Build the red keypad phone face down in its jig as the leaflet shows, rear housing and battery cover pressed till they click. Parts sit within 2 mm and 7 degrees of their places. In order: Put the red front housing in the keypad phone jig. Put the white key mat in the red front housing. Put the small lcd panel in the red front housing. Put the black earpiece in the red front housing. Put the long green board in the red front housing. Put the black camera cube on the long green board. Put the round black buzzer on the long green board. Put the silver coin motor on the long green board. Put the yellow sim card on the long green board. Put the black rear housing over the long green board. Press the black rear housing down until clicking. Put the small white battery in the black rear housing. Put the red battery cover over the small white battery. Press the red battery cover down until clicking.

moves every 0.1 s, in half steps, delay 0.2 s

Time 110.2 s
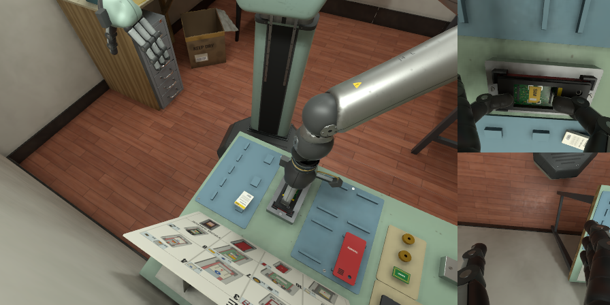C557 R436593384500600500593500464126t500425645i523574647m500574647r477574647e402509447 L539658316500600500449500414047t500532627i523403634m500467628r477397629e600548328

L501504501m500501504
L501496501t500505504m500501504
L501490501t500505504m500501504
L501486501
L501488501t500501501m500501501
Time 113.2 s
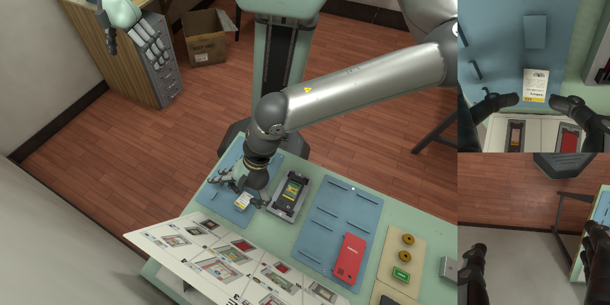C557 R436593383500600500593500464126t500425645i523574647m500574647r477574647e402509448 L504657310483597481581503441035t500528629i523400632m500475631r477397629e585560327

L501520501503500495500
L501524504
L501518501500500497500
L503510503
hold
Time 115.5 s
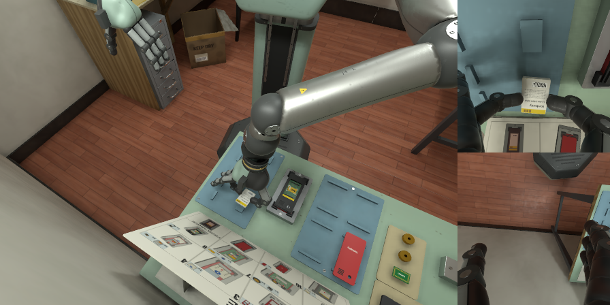C557 R436593383500600500593500464126t500425645i523574647m500574647r477574647e402509448 L506655310487598483581501441027t500525629i523407637m500480631r477406636e585558327

L594484516516492491500e559482501
L601494518519492491500
L595504517517494493500
L583514515515494492500
L560520511510496494500
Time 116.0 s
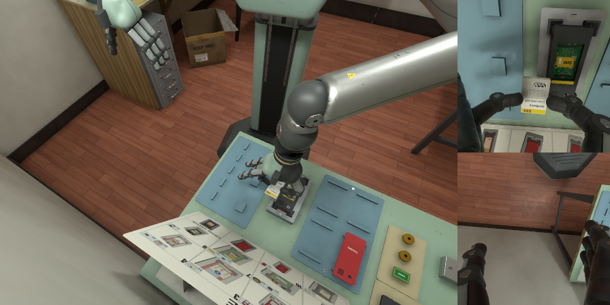C557 R436593383500600500593500464126t500425645i523574647m500574647r477574647e402509448 L530651314494600497585504447027t500525629i523404635m500479631r477407637e602555328

L534526508
L515522505
hold
hold
L501498501
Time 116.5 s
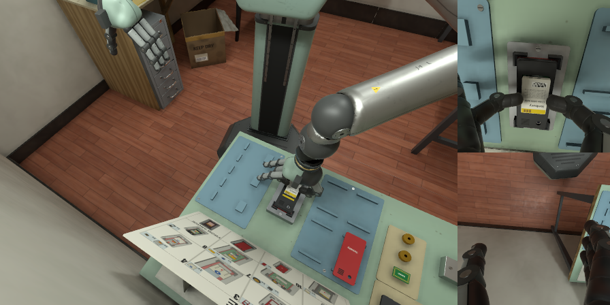C557 R436593383500600500593500464126t500425645i523574647m500574647r477574647e402509448 L539656316496600501586504449027t500525629i523403634m500479631r477407637e608557329

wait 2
L500502503499500499500
L500504503
L500506503
L500504500
L501502501
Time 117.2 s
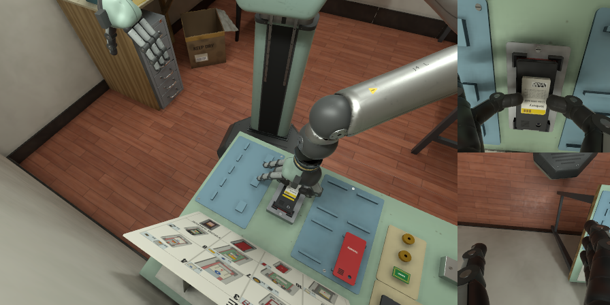C557 R436593383500600500593500464126t500425645i523574647m500574647r477574647e402509448 L538657316497600501586503449027t500525629i523403634m500479631r477407637e607558329

L501502501
L501500501
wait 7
Lt500499500m500502499
Lt500499500m500501500
Lt500501500m500499500
hold
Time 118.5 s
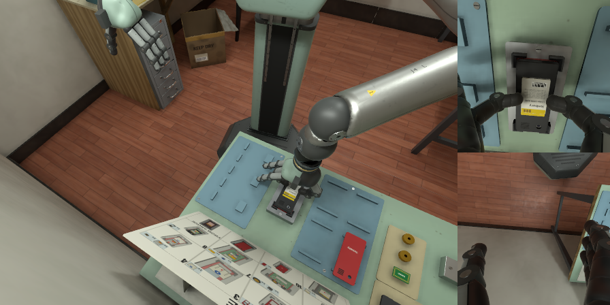C557 R436593383500600500593500464126t500425645i523574647m500574647r477574647e402509448 L538658316497600501586503449027t500524629i523403634m500479631r477407637e607558329

Lt500502500m500498500
Lt500502500m500498500
Lt500504500m500497500
Lt500503500m500498500
Lt500501500i500498498m500498500r500496497
Lt500499500i500496496r500493495
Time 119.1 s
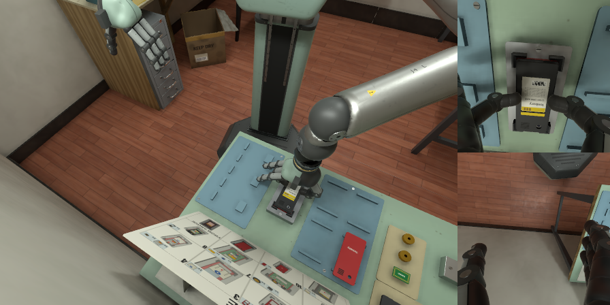C557 R436593383500600500593500464126t500425645i523574647m500574647r477574647e402509448 L538658316497600501586503449033t500527629i523403634m500476631r477407637e607558329

Lr500492494
Li500493494m500500499r500494495
hold
Lr500498498
Li500497498
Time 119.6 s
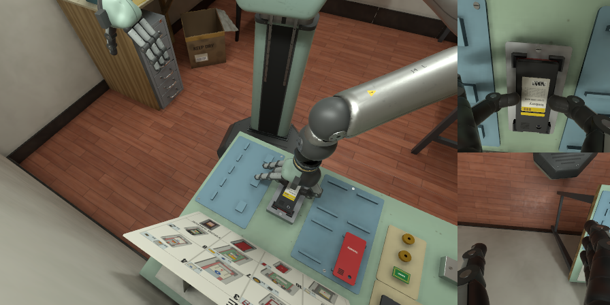C557 R436593383500600500593500464126t500425645i523574647m500574647r477574647e402509448 L538658316497600501586503449033t500527629i523400632m500476631r477399631e607558329

L503492500t500503500m500496500r500499499
L506478495t500506500m500493500
L515470481t500509503m500491503
L530470458m500493503
L545478436
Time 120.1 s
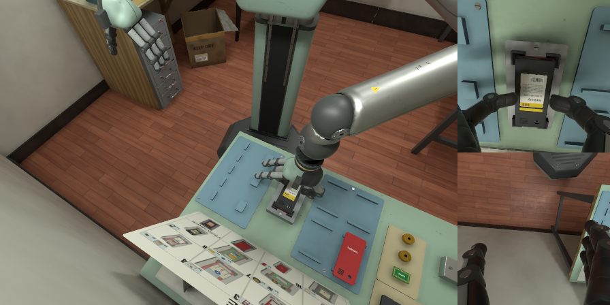C557 R436593383500600500593500464126t500425645i523574647m500574647r477574647e402509448 L540654314497600501586503448043t500531629i523398629m500470631r477398629e608556329

L554490423500500497500
L559498416
L559498413499500499500
L558498414
L559500413497500497500
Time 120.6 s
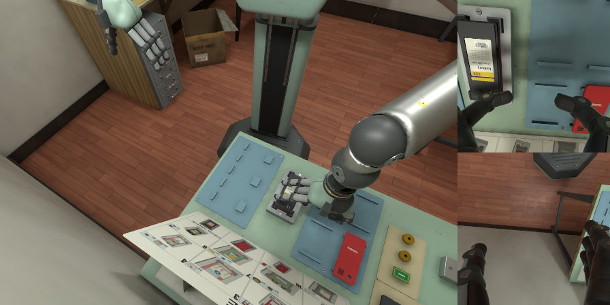C557 R436593383500600500593500464126t500425645i523574647m500574647r477574647e402509448 L554651293499600501586502448052t500536632i523398629m500466633r477398629e612554330

L556508421e473500494
L550518429e465506491
L536526447
L522530473
L508524491
